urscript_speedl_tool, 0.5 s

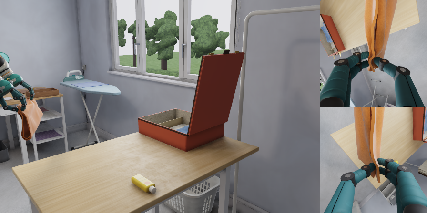R -646 305 1172, 48 87 13, 83 -50 24, 1, tips 0 -4 143, 12 15 146, -12 15 146. L -701 301 1370, 49 86 14, -83 51 -23, 7, tips 0 9 143, 12 -16 145, -12 -15 145. Base. Camera 624, 0 25 97, 100 1 0

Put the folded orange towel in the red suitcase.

speedl(in_tool([0.000, 0.000, 0.000, 0.00, 0.00, 0.00]), a=5) # right
rq_move(255) # right
set_thumb([0.000, 0.000, 0.000]) # right
set_index([0.000, 0.000, 0.000]) # right
set_middle([0.000, 0.000, 0.000]) # right
speedl(in_tool([0.000, 0.000, 0.000, 0.00, 0.00, 0.00]), a=5) # left
rq_move(255) # left
set_thumb([0.000, 0.000, 0.000]) # left
set_index([0.000, 0.000, 0.000]) # left
set_middle([0.000, 0.000, 0.000]) # left
set_base([0.059, 0.151, -0.204])
